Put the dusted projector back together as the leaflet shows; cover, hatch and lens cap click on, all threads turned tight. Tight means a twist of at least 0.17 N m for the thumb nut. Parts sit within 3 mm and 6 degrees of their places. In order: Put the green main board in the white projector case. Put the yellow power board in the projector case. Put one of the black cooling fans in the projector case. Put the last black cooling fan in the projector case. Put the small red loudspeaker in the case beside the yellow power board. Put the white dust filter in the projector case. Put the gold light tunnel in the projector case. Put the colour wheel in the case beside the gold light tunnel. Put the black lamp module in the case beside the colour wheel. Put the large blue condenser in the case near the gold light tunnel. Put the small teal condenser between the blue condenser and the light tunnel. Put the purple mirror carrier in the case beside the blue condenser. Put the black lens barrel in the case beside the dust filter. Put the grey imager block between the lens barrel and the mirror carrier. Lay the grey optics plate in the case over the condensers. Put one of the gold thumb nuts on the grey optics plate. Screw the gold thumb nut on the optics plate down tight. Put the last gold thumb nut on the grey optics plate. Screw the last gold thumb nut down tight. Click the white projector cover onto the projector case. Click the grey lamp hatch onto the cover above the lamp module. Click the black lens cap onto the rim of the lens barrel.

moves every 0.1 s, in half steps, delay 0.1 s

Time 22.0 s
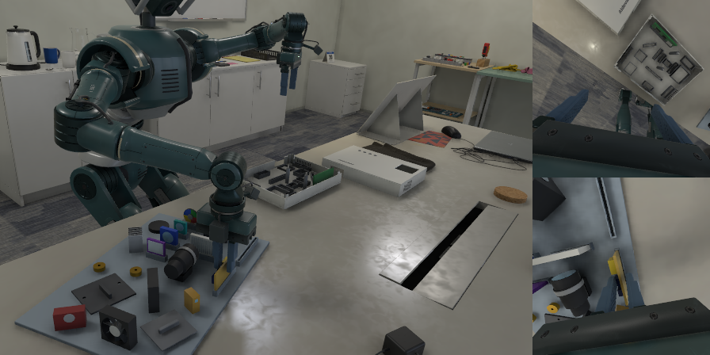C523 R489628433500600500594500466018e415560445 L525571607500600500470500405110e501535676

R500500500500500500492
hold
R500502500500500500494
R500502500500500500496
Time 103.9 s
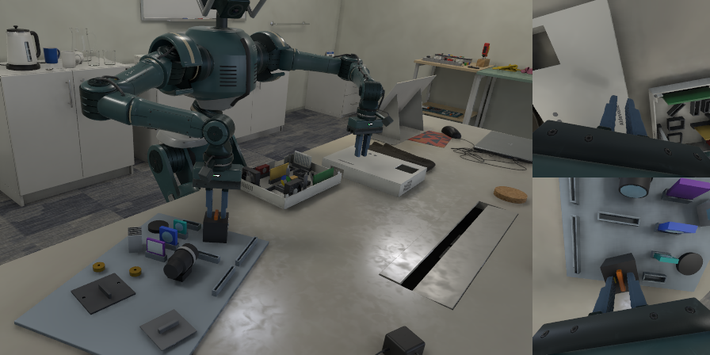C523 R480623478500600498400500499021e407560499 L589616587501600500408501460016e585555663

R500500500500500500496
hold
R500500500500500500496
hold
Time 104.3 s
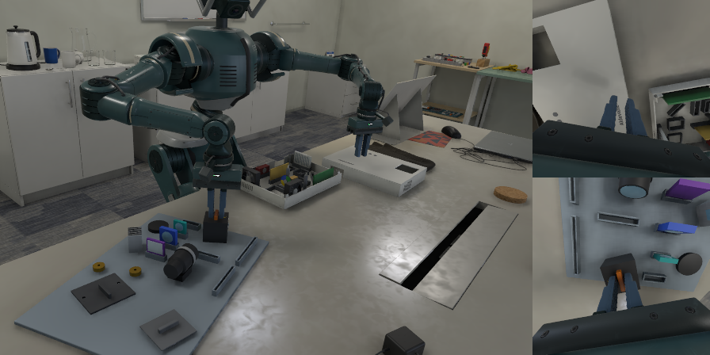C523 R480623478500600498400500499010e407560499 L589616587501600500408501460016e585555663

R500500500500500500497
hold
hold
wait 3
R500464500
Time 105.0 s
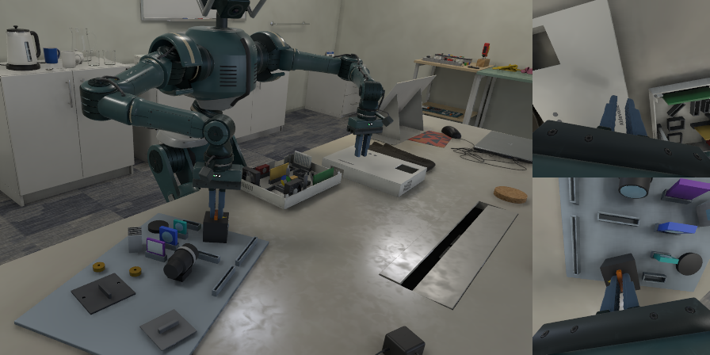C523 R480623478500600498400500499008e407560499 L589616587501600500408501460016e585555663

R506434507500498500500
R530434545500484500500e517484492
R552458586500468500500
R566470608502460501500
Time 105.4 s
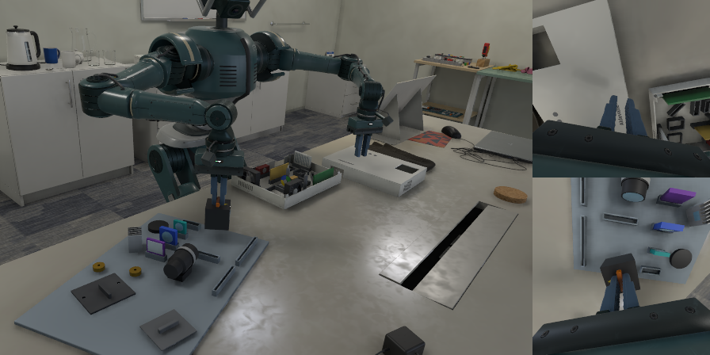C523 R482613482500600498400500495008e408558498 L589616587501600500408501460016e585555663

R567472611503458499500
R570472610503458499500
R568474609500460500500
R568474609500460500500e597502490
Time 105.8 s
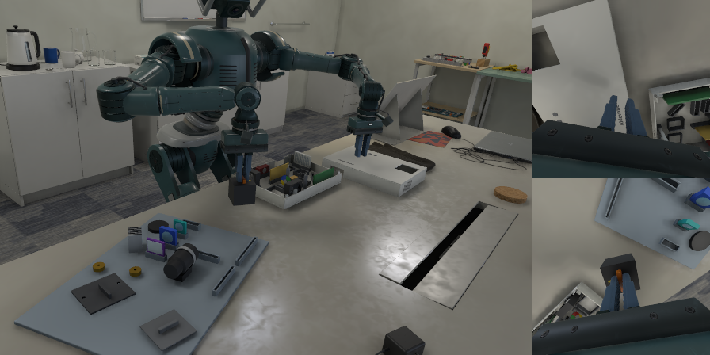C523 R496607504501600499406500466008e421560495 L589616587501600500408501460016e585555663

R567474611502460501500e605498496
R567482611502458501500e612504506
R566492608503460499500e610504514
R557508591503466499500e594508520
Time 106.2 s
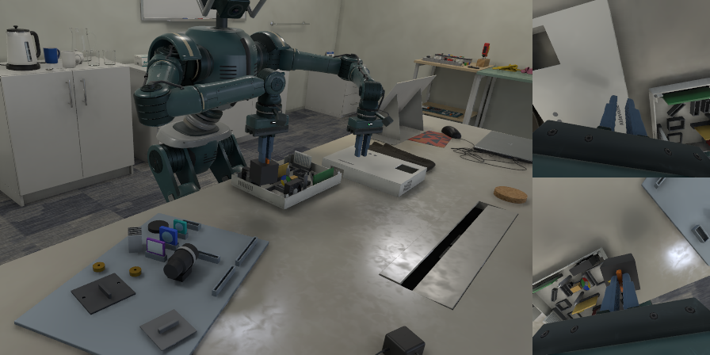C523 R510602528500600499420500440008e443560495 L589616587501600500408501460016e585555663

R543516569502474501500
R523512540502486501500
hold
R500500500501500498500
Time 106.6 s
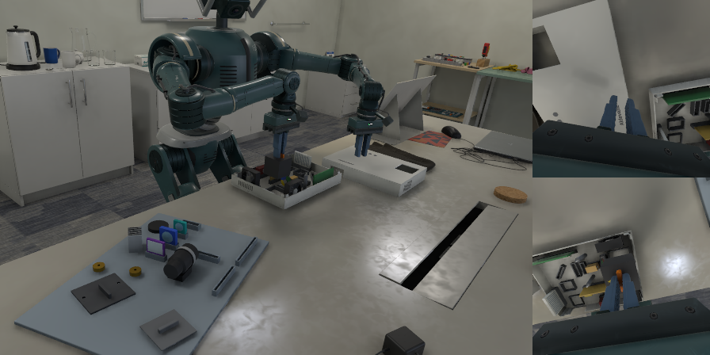C523 R519605543500600500433500426008e459562499 L589616587501600500408501460016e585555663

hold
R500502500
R500524500498500499500
R500548500
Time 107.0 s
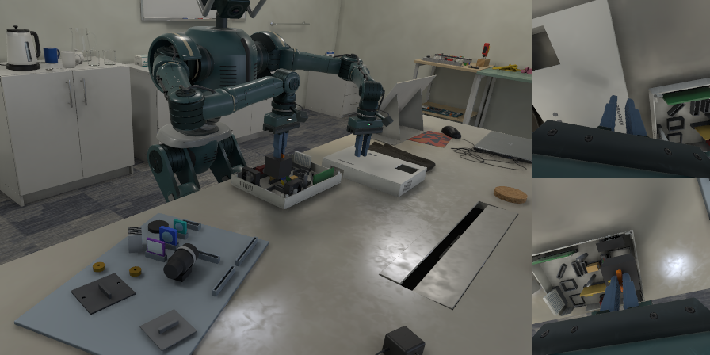C523 R519605543500600500433500425008e458562499 L589616587501600500408501460016e585555663

R500562500498500499500
R500558500499500497500
R500536500
R500512500498500499500
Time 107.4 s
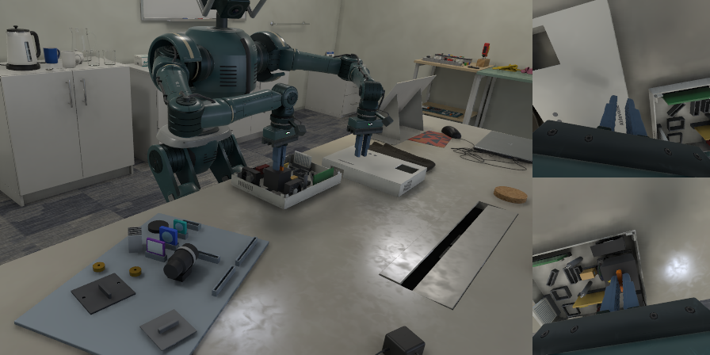C523 R519616543501600499433500425008e457568499 L589616587501600500408501460016e585555663

hold
hold
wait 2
R500502500
R500506500
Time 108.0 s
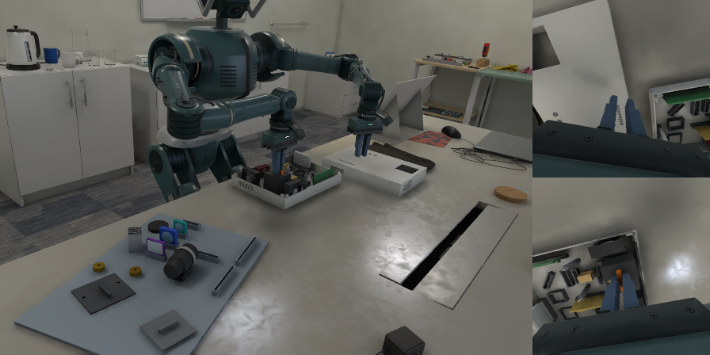C523 R519618543502600498433500425008e457568499 L589616587501600500408501460016e585555663

R500510500
R499510502
R499510502
R500512500
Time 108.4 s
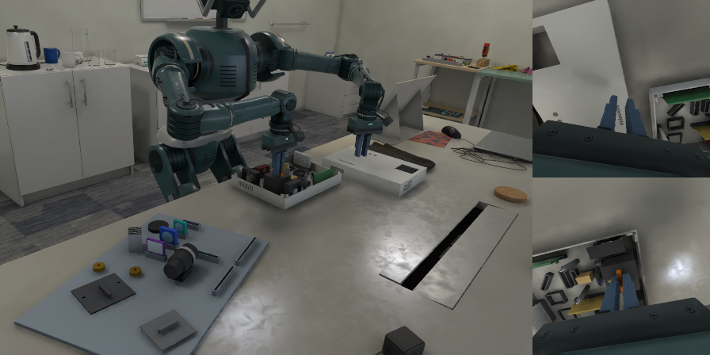C523 R519620543502600498433500425008e457569500 L589616587501600500408501460016e585555663

R500512500
R500508500
R500504500
hold
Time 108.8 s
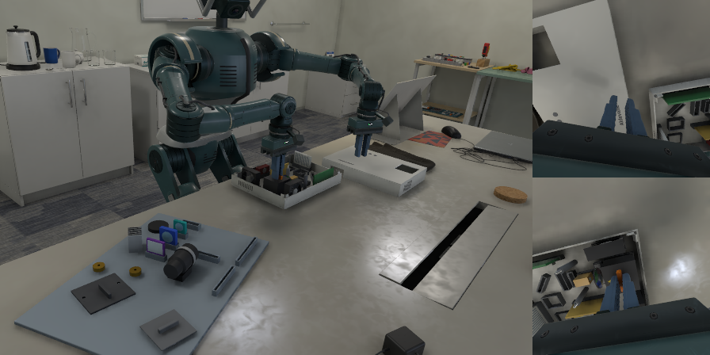C523 R519622543502600498433500425008e456570500 L589616587501600500408501460016e585555663

hold
R500500500500500500508
hold
hold
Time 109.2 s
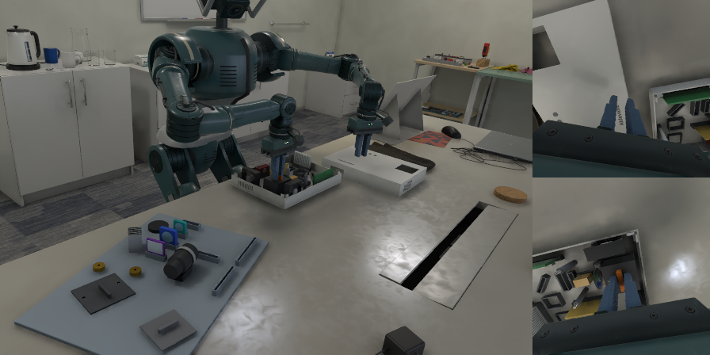C523 R519622543502600498433500425016e456571500 L589616587501600500408501460016e585555663

hold
R500498500
R500472500
R499440497
R491452463500496500500
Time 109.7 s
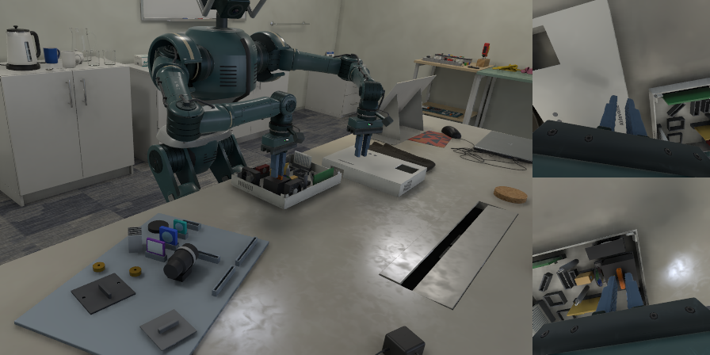C523 R519619543502600498433500425016e457570500 L589616587501600500408501460016e585555663

R479488417499490502509
R470512389502488501500
R465514386502488501500
R458508387500488500500
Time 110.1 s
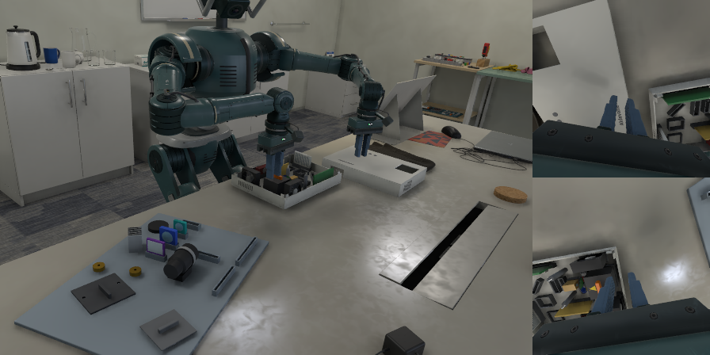C523 R514616526501600499438500421025e447566496 L589616587501600500408501460016e585555663

R451502393500488500500
R443500396500488500500
R435500399500486500500
R430500405500486500500
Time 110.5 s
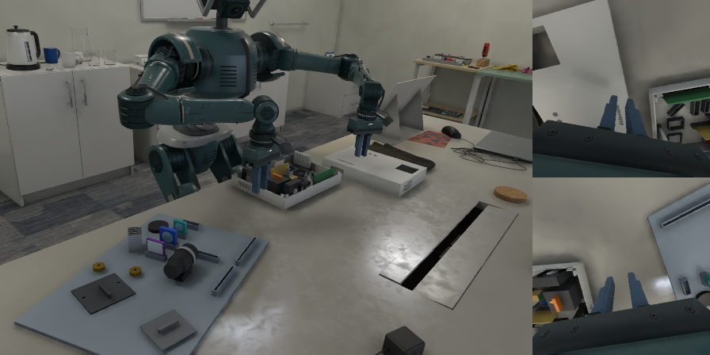C523 R504616503501600499446500416025e430563495 L589616587501600500408501460016e585555663

R425500410500488500500e425474509
R419500413500488500500e425476514
R414500420500488500500
R409500426499488502500
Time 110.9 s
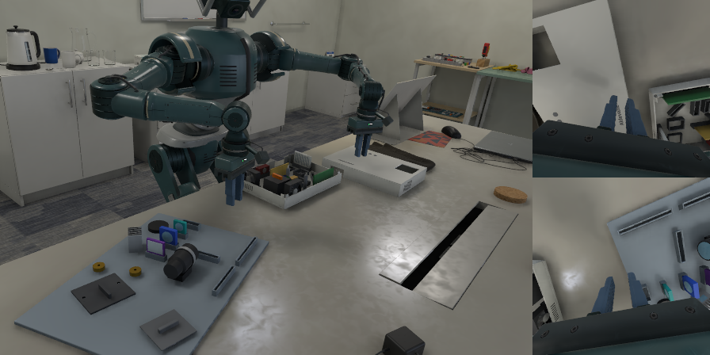C523 R487616484501600500454501411025e414558496 L589616587501600500408501460016e585555663

R405500429499488502500
R400500435500488500500
R396500444500490500500
R407498454500490500500
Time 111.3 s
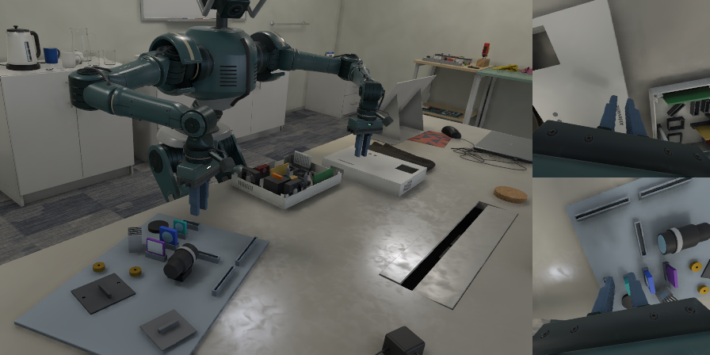C523 R467616470501600500461501408025e400555501 L589616587501600500408501460016e585555663

R424500464500492500500
R456500477
R485500491499498502500
R498500499
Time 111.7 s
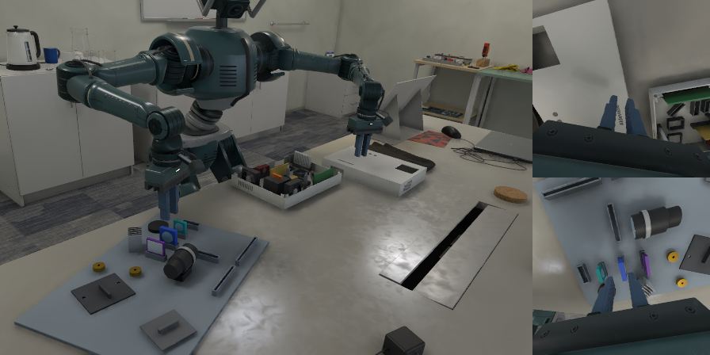C523 R454616463501600500465501406025e391552506 L589616587501600500408501460016e585555663

hold
R500502500
R500524500
R498550499
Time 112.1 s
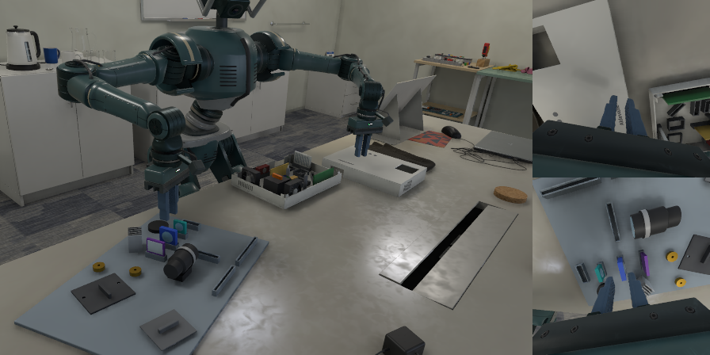C523 R454617463500600500466500406025e391552506 L589616587501600500408501460016e585555663

R498558499
R498546499498500499500
R500526500
hold
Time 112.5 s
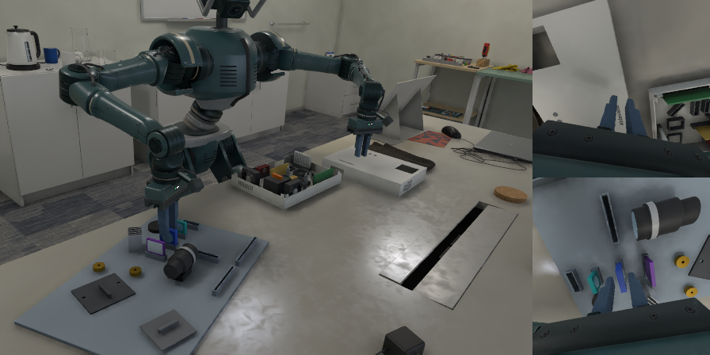C523 R453627463500600500466500406025e393554505 L589616587501600500408501460016e585555663

hold
R500500500500500500496
hold
R500500500500500500496
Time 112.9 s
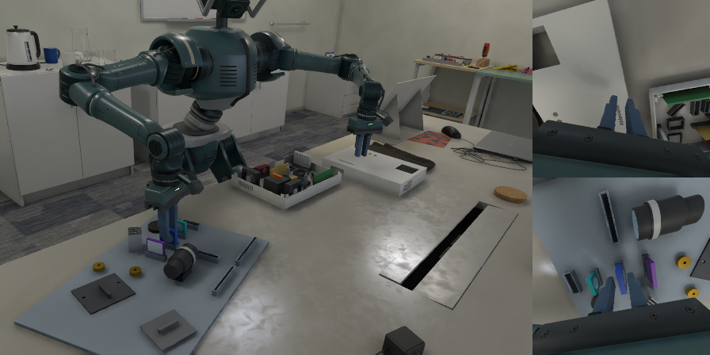C523 R453628463500600499466500406021e393554505 L589616587501600500408501460016e585555663

R500500500500500500496
R500500500500500500496
R500500500500500500496
R500500500500500500496
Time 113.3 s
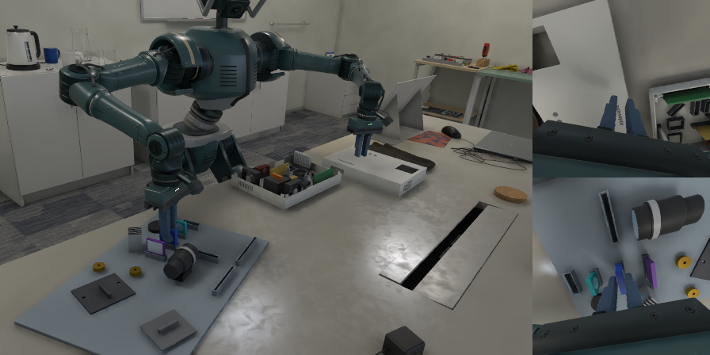C523 R453628463500600499466500406013e393554505 L589616587501600500408501460016e585555663

R500500500500500500497
hold
R500500500500500500497
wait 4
R500486500 L549500518
R500466500 L589500533
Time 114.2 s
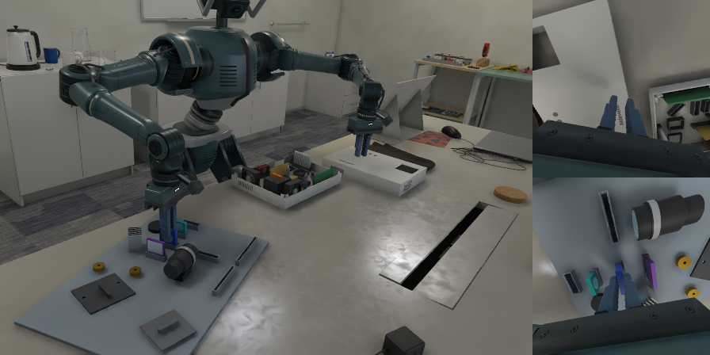C523 R453628463500600499466500406011e393554505 L589616587501600500408501461016e585555663

R500428500 L575500529
R508408502 L528500511
R549430514500504500500
R598472531502508501500
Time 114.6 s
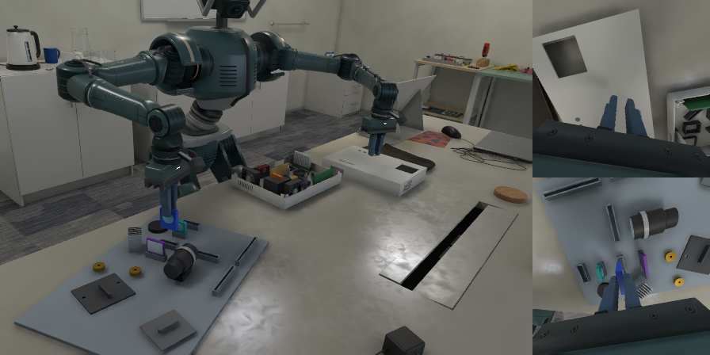C523 R455613463501600499465499406011e391552506 L602616592501600500408501461016e584555665

R623494540501510503500e582516457
R625498545499510502500e586516463
R619494552500510500500e585514469
R617498561501508498500
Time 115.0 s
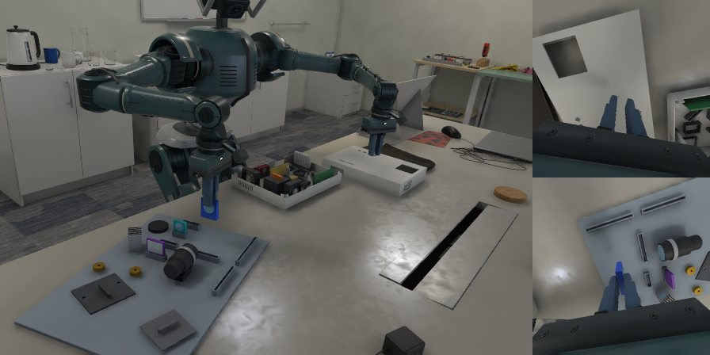C523 R479611472500600499459499409011e406555499 L602616592501600500408501460016e584555666

R612496568501508498500
R608496577500510500500
R601496581500510500500
R597496585500510500500
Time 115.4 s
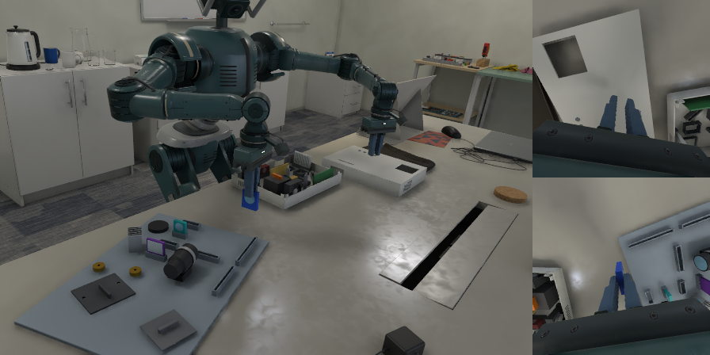C523 R502610487500600499453499412011e425559494 L602616592501600500408501460016e584555665

R590496591501510498500
R584496599501510498500
R579496605502510501500
R573496609502510501500
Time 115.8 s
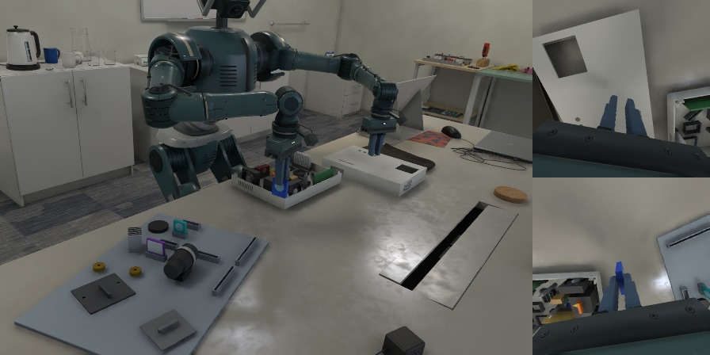C523 R521609507500600500447500415011e444561495 L602616592501600500408501460016e584555665

R565496612500510500500
R558494616500508500500
R551494621501508498500e585498535
R542496623501510498500
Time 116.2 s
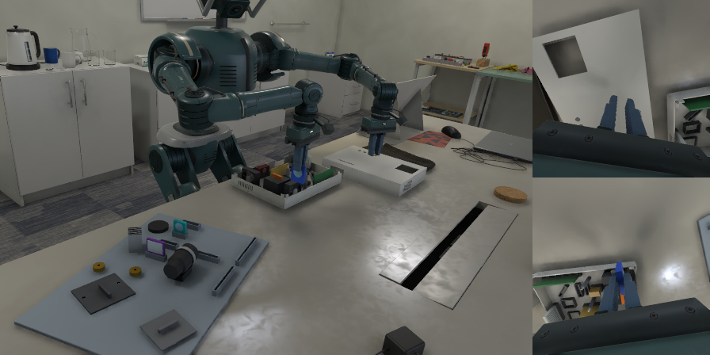C523 R534608531500600500441500419011e463563501 L602616592501600500408501460016e584555665

R532496625500510500500
R527498625502510501500
R522512618502510501500
R512532605500508500500
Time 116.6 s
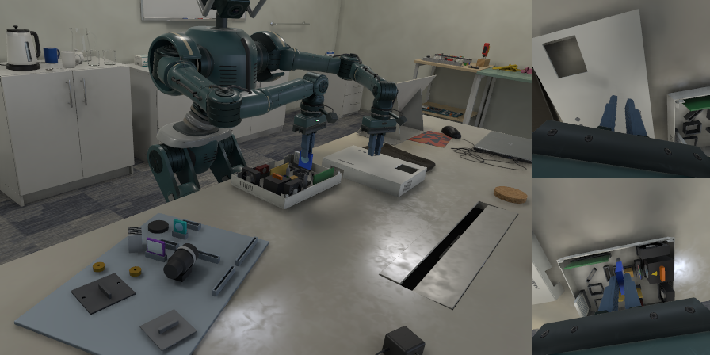C523 R541608558500600500436500423011e480563510 L602616592501600500408501460016e584555665

R505554564
R502564525501502498500
R500546500
hold
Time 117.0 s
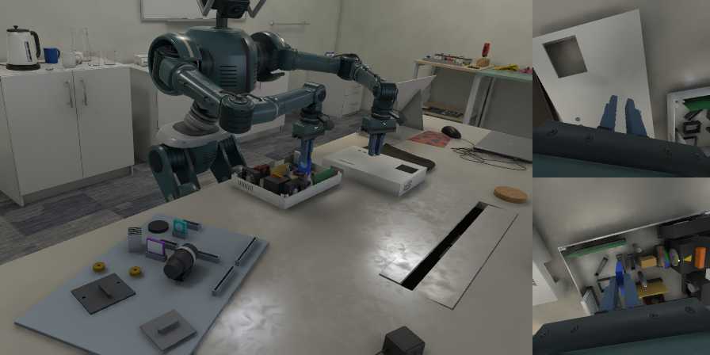C523 R541619569500600500433500426011e487568518 L602616592501600500408501460016e584555665

R501500498
hold
R500502500
R503512499
R503522499497500501500
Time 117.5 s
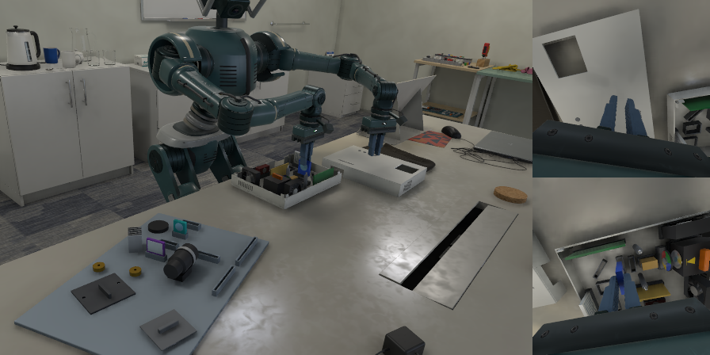C523 R542620569501600500433500426011e486569518 L602616592501600500408501460016e584555666

R502518501
R500508500
hold
hold
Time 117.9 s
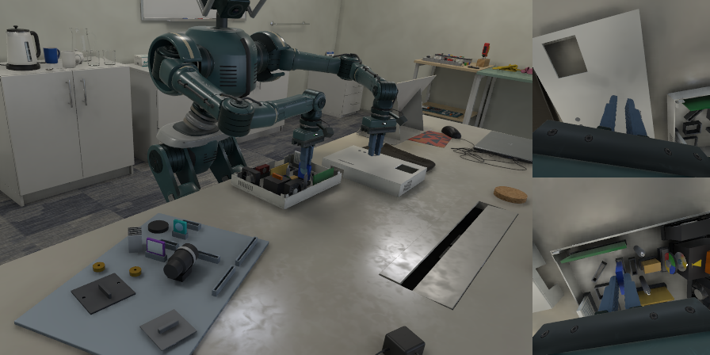C523 R542623569500600499433499426011e486571518 L602616592501600500408501460016e584555666

hold
R500502500
R500504500498498499500
R500508500
R500510500
R500512500
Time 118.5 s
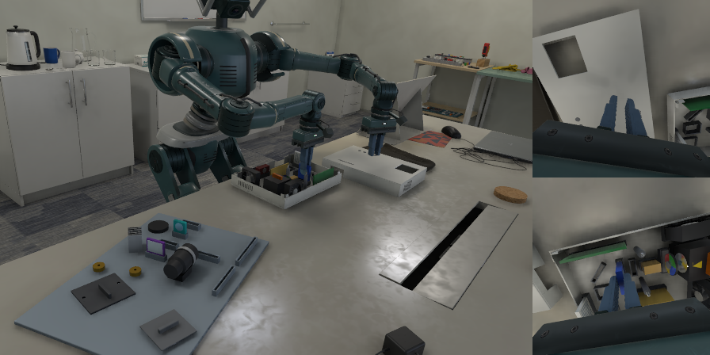C523 R542623569501600498434499425011e486571518 L602616592501600500408501460016e584555666

R500512500
R500512500
R500512500
R500510500
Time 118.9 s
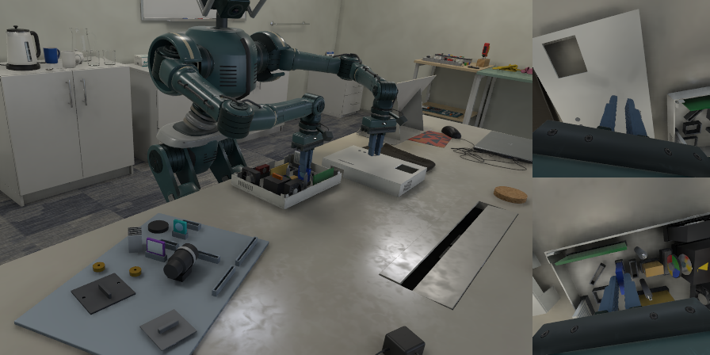C523 R542626569501600498434499425011e486572519 L602616592501600500408501460016e584555666

hold
hold
R500502500500502500508
hold
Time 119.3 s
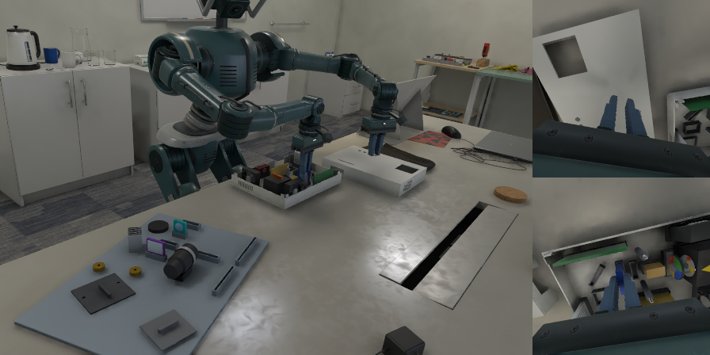C523 R542627569501600498434499425011e486573519 L602616592501600500408501460016e584555666

R500502500500500500500
hold
R500496500
R500464500
R500428496500498500500
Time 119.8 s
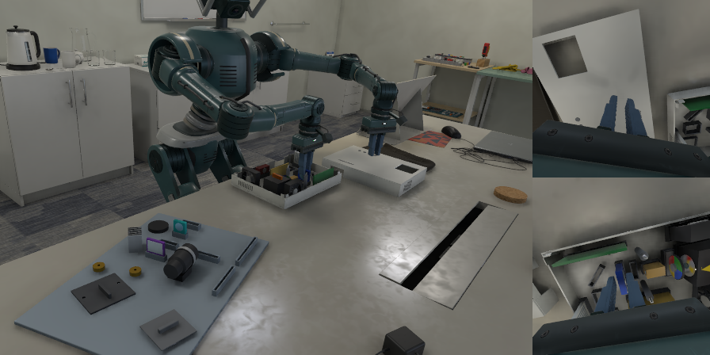C523 R542627569501600498434499425019e486573519 L602616592501600500408501460016e584555666

R492436456500482500500
R480472407500462500527
R468498375500450500500
R464502370503446499500
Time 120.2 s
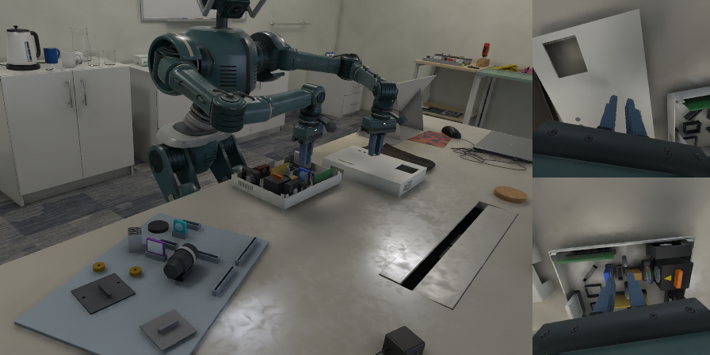C523 R539617556501600498448499415026e482567513 L602616592501600500408501460016e584555666

R457502376503444499500
R449502379500444500500
R441502382500444500500
R433502389500444500500
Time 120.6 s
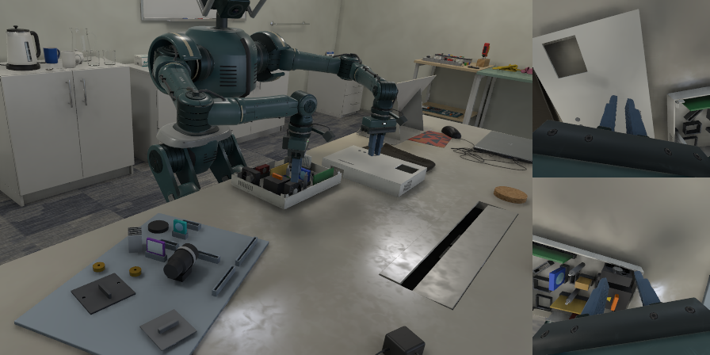C523 R530617530502600500485500401046e462564501 L602616592501600500408501460016e584555666

R425504392500444500500
R417504395500444500500
R411502403500444500500
R406502409499444502500
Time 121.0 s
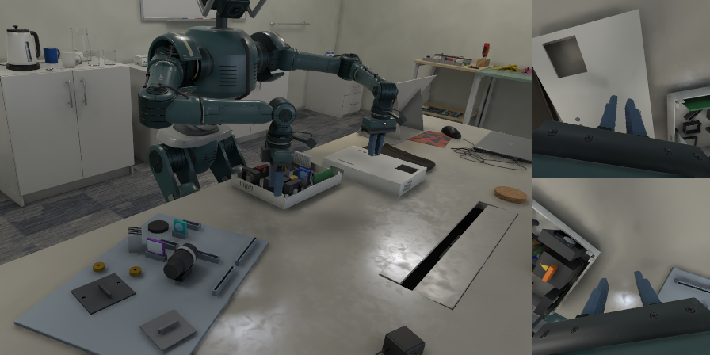C523 R514618507502600501524500403046e441561495 L602616592501600500408501460016e584555666

R398502417497442501500
R392502423500442500500
R389502430500442500500
R385502435500440500500
